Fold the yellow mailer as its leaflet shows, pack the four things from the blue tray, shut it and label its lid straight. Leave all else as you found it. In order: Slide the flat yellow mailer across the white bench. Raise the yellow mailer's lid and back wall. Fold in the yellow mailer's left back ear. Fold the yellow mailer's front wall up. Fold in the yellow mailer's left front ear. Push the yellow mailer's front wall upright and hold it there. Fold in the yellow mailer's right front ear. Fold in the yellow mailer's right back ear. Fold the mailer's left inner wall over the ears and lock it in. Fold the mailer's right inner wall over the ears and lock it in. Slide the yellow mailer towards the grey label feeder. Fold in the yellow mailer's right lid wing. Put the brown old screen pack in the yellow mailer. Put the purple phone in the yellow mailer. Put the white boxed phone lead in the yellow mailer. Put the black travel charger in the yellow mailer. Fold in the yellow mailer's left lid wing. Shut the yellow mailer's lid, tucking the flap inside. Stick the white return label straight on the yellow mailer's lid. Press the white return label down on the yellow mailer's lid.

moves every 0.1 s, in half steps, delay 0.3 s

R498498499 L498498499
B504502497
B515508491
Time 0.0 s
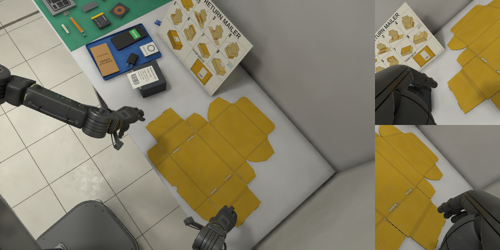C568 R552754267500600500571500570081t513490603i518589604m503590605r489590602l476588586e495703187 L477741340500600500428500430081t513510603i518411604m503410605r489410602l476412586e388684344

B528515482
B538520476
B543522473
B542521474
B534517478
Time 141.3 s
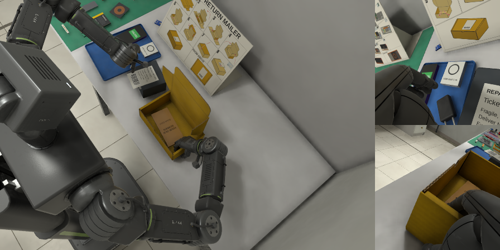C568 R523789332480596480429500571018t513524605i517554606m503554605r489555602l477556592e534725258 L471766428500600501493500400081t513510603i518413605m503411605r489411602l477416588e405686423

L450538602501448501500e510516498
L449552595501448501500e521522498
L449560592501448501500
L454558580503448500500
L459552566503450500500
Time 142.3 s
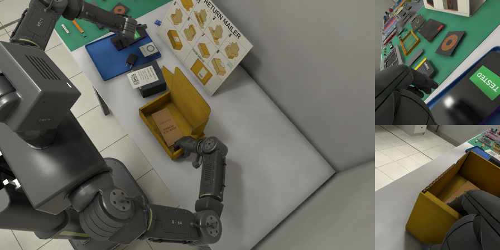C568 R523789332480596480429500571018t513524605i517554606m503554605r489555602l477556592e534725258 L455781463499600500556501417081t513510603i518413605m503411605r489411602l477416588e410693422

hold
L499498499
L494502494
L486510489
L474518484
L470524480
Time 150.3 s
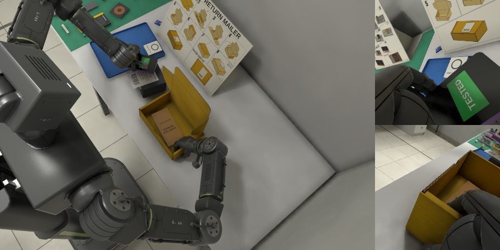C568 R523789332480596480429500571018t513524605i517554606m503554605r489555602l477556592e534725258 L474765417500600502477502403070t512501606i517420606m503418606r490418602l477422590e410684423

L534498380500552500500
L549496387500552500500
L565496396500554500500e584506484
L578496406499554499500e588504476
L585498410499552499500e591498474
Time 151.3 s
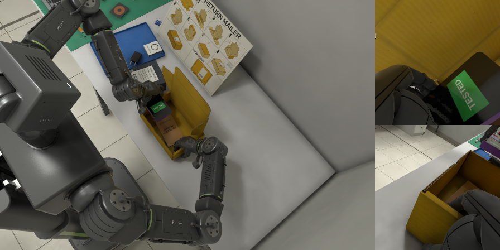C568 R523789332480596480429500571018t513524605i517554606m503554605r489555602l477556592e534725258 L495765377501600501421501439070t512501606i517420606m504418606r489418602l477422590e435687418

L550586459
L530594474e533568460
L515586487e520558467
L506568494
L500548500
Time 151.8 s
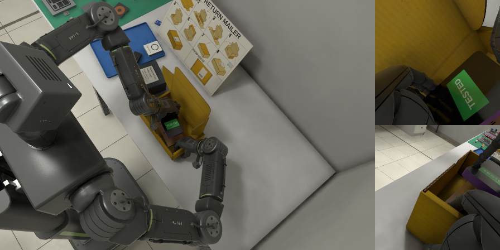C568 R523789332480596480429500571018t513524605i517554606m503554605r489555602l477556592e534725258 L509775365501600501412501453070t513501606i518420606m504418606r489418603l477422590e450694410

L499536499500500500500t499481501i500514501m500504500r500503500
L499528499
L500522500
hold
hold
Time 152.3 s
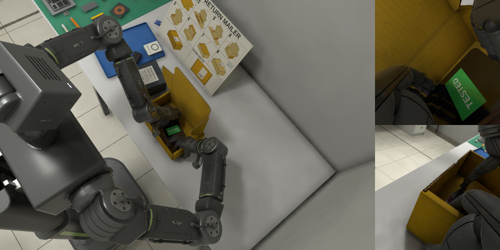C568 R523789332480596480429500571018t513524605i517554606m503554605r489554602l477556592e534725258 L511787364501600500412501453070t513501605i517420606m504418606r489418603l477422590e452702405

hold
L497498500t499487501i500510501m500503500
Lt499491501i500508501m500501500
Lt499495501i500504501r500501500
Lt500499500i499500500m500501500r500499500
Lt500500501i500499500m500499500l500499500
Lt500501500i500499500m500498500r500498500
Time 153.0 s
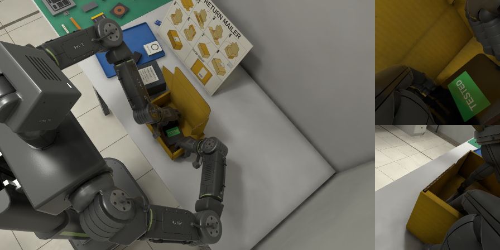C568 R523789332480596480429500571018t513524605i517554606m503554605r489555602l477556592e534725258 L511790364501600501412501453071t513503605i518420606m504418605r489418602l477422590e452704404

Ll500499500
Ll500499500
Lt500499500
hold
L497500500t500498500
hold
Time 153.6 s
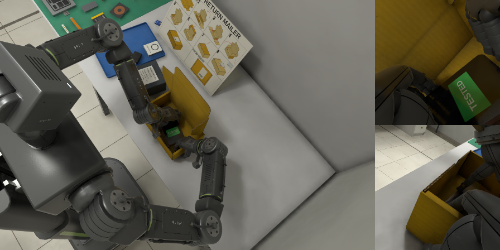C568 R523789332480596480429500571018t513524605i517554606m503554605r489555602l477556592e534725258 L511789364501600500412501453074t513504605i518418606m504417605r489416602l476421590e452704404

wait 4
Lt501499500
hold
hold
L497478500
L496454499t500498500e500470514
L493422499t500497500e499450521
L489400500t500499501i500499500m500499500e495436526
L478394512t499503500i500498500r500499500l500496498e481428534
L463402531500496500500t499502500i500500499m499502500r500502500l500497499
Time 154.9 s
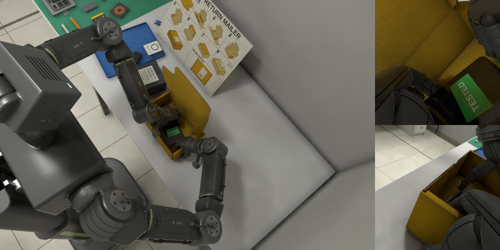C568 R523789332480596480429500571018t513524605i517554606m503554605r489555602l477556592e534725258 L511787364501600500412501453073t514503605i518418606m504417605r489416602l477421590e452703405

L446428554500482500500t499497500i500501500m499501500
L431456573500466500500t500500499i500499500m500501500r500501500e430470544
L422478588500454500500t500498500i500501500m500501500r500501500e423482540
L418492593501450501500t500491501i500506501m500504500
L419498597501448501500t500501500i500501500m500500499
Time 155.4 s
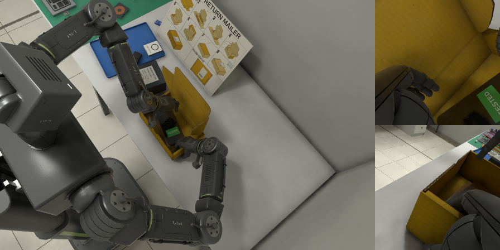C568 R523789332480596480429500571018t513524605i517554606m503554605r489555602l477556592e534725258 L506769368501600500413501451072t513502605i518418606m503417605r489417602l477418589e447691412

L425500600501446501500t500504499i500499499m500499500
L442500608500446500500i500498499m500499500e427492522
L462500613500446500500
L488500618501446501500
L509500619501446501500e487488505
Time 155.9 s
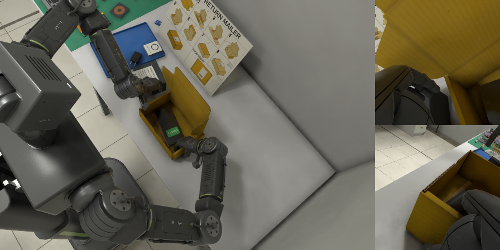C568 R523789332480596480429500571018t513524605i517554606m503554605r489555602l477556592e534725258 L491766386501600501433501425069t513500605i518419606m503418605r489418602l476418589e430689420

L523500618501448501500e514478500
L530498619500448500500e525478496
L533498619500448500500e534488493
L533500619501446499500e542490490
L526508618503446500500e548492487
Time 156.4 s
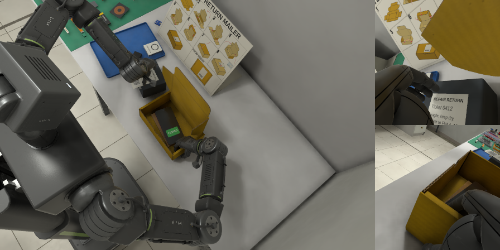C568 R523789332480596480429500571018t513524605i517554606m503554605r489555602l477556592e534725258 L489766409500600501465501406072t513503604i518419605m503418605r489418602l476418589e423686422

L519516617503446500500e551506485
L503530613503448500500e539522485
L489542611501448499500e538536483
L477554605501448499500
L472558600503448500500
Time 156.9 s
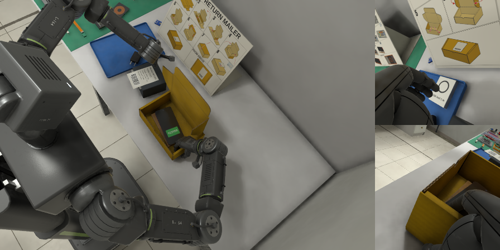C568 R523789332480596480429500571018t513524605i517554606m503554605r489555602l477556592e534725258 L495768433499600500501500400072t513503604i518419605m503418605r489418602l476418589e431684420

L473554584503446500500
L476544566501450501500
L484528540501464501500
hold
hold
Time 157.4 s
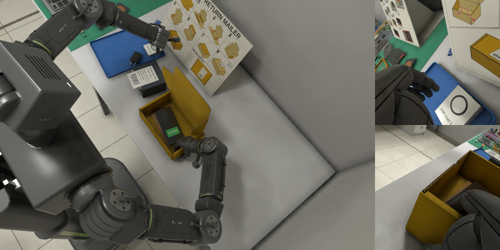C568 R523789332480596480429500571018t513524605i517554606m503554605r489555602l477556592e534725258 L491778454499600500536501407072t513503604i518419605m503418605r489418602l476418589e438693416

L497502500501496499500
hold
hold
hold
L497498497
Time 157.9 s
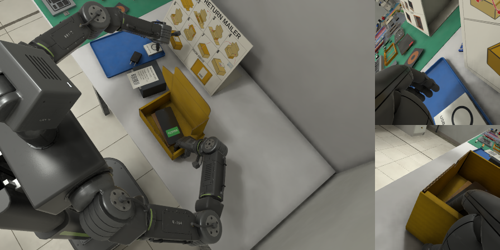C568 R523789332480596480429500571018t513524605i517554606m503554605r489555602l477556592e534725258 L490781460499600501551501414072t513503604i518419605m503418605r489418602l476418589e442698413

hold
L499510499500502500500t500499500r500501500
L501530499500506500500
L504544498500508500500
L503544497
L500536497
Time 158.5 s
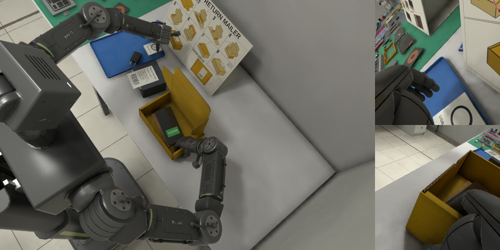C568 R523789332480596480429500571018t513524605i517554606m503554605r489555602l477556592e534725258 L490782460499600501551501414072t513503604i518419605m503418605r489418602l476418589e442698413

L497532497
L497524497
hold
hold
hold
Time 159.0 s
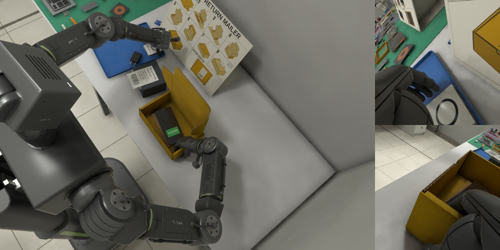C568 R523789332480596480429500571018t513524605i517554606m503554605r489555602l477556592e534725258 L490791460499600501548501412071t513502604i518419605m503418605r489418602l476418589e446706408

Lt500494500i500505500m500506500r500505500l500504502
Lt500488500i500511500m500512500r500511500l500509503
Lt500488500i500511500m500513500r500511500l500510502
Lt500494500i500501500m500501500r500504500l501504501
Lt500490500i500501500m500499500l500502500
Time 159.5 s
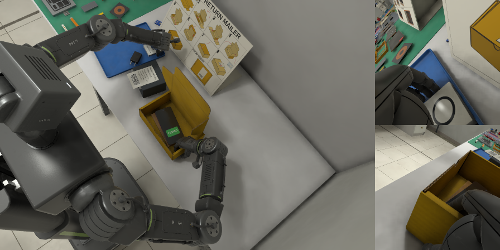C568 R523789332480596480429500571018t513524605i517554606m503554605r489555602l477556592e534725258 L491791460499600501548501412063t512499604i518424606m503423605r489424602l476422591e446706408

Lt501485500i500504500m501500500r500501500
L496496499t500486500m500502500l500501500
L496484499t500486500i500507500m500504500l500501500
L497460500m500505500
L497428500l500501500e478442535
L499422499m500504500
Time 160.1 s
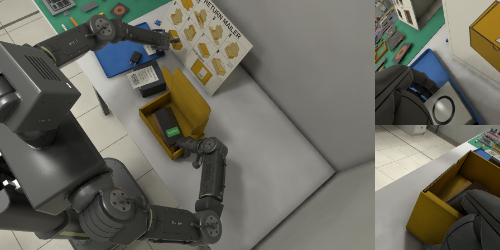C568 R523789332480596480429500571018t513524605i517554606m503554605r489555602l477556592e534725258 L491791459499600501548501412056t513494604i518427605m503426605r489427602l477428592e446706408

L497442497
hold
hold
hold
hold
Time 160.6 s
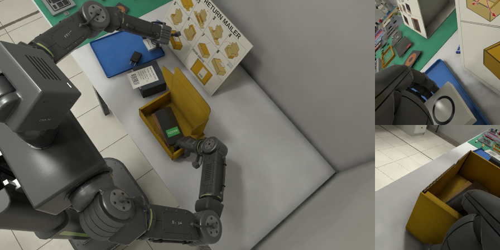C568 R523789332480596480429500571018t513524605i517554606m503554605r489555602l477556592e534725258 L490780459499600501548501412055t513494605i518427605m503427605r489427602l477430592e442697414

hold
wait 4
L501466473500516500500
L503438448500532500500
L502420422500544500500
L496422405500550500500
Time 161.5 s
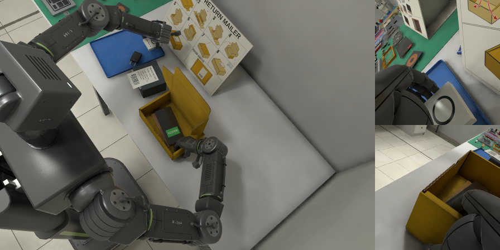C568 R523789332480596480429500571018t513524605i517554606m503554605r489555602l477556592e534725258 L490780460499600501548501412055t513494605i518427605m503427605r489427602l477430592e441696414

L491440393500552500500
L487458383500552500500e452456518
L483476376497552500500e464468512
L477488373499552501500t499487499r501502500
L475494372499552501500
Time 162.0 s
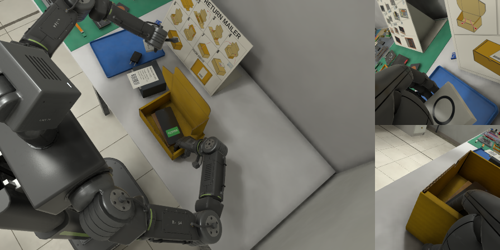C568 R523789332480596480429500571018t513524605i517554606m503554605r489555602l477556592e534725258 L491768446499600502523502403055t513494605i518427605m503427605r489427602l477430592e431685420

L475498372499552501500
L475498372497552500500
L478500372497552500500e504502498
L487500372499552499500e518504495
L498500371499552499500e537506491
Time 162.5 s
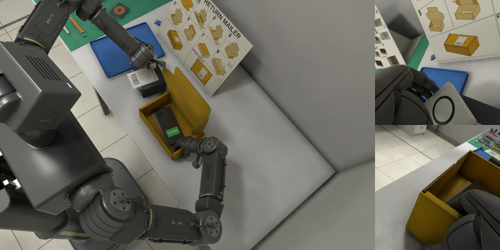C568 R523789332480596480429500571018t513524605i517554606m503554605r489555602l477556592e534725258 L487765422500600502488502401055t512494605i518427605m503427605r490427602l477430592e425681422

L516498375497552500500e553508484
L535498382499552501500e569504480
L554498388499552501500e578506472
L565498394500552500500e584504467
L571498396499552499500e581502464
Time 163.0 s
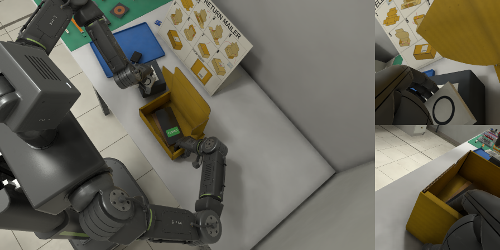C568 R523789332480596480429500571018t513524605i517554606m503554605r489555602l477556592e534725258 L486765397501600501454502411055t512494605i518427605m503426605r490427602l477430592e429682421

L574498396499552499500e580504460
L574498399499552499500e577500457
L574500399499550499500e577500451
L574510402499540499500
L571524408499528499500
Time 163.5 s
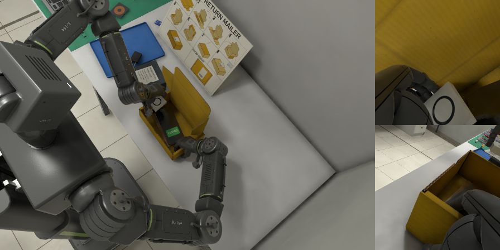C568 R523789332480596480429500571018t513524605i517554606m503554605r489555602l477556592e534725258 L498765376500600501426501433055t512494605i518427605m503426605r490427602l477430592e445683414

L559554426
L544578448e533582454
L526584470e512590464
L514576485e495586476
L506558494e488566486
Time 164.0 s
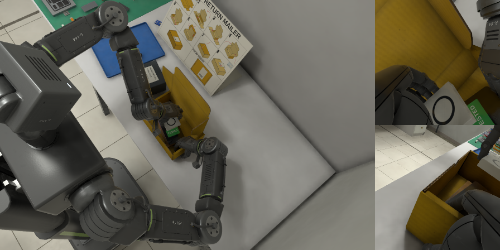C568 R523789332480596480429500571018t513524605i517554606m503554605r489555602l477556592e534725258 L513769357500600501411501454055t512494605i518427605m503426605r490426602l477430592e460687404

L500544500e486552492
L499532501e489536495
L497526503
hold
Lt500491500i500506500m500503500r500502500
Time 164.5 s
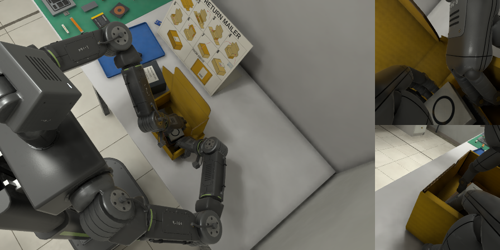C568 R523789332480596480429500571018t513524605i517554606m503554605r489555602l477556592e534725258 L517783353501600500411501455055t512494605i518427605m503426605r490426602l477430592e460702399

L497502500t500497500i500502500m500501500r500501500
Lt500501500i500499500m500499500r500499500
Lt500501500i500498500m500498500r500498500l500498500
Lt500501500i500498500m500498500r500497500
Lr500498500l500498500
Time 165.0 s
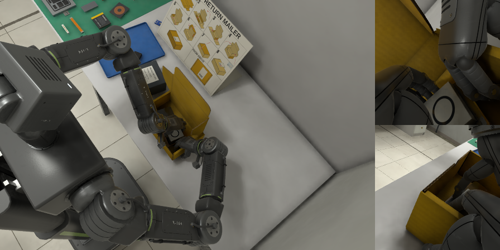C568 R523789332480596480429500571018t513524605i517554606m503554605r489555602l477556592e534725258 L517786353501600500411501455056t512495605i518427605m503426605r490427602l477430592e459705398

Lt500503500i500497500m500497500r500497500l500497500
Ll501497500
Lt500503500l501496499
Ll500496498
hold
